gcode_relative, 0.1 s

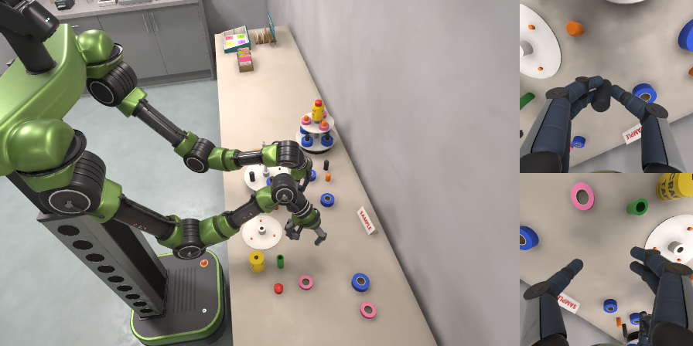R 638 -219 131, 0 0 -100, -85 53 0, 67, tips 0 -43 145, 12 42 146, -12 42 147. L 672 1 108, -2 -9 -100, 81 58 -7, 10, tips 0 12 143, 12 -13 146, -12 -16 146. Base. Camera 486 -746 1044, 3 68 -73, 99 -13 -7

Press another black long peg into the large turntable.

T1 G91 G1 X-0.4 Y-0.6 Z0.1 A0.0 B0.0 C0.0 S67.1
T2 G91 G1 X-0.4 Y-0.7 Z0.3 A0.0 B0.0 C0.0 S0.0
M100 (base) 1.4 1.5 0.0
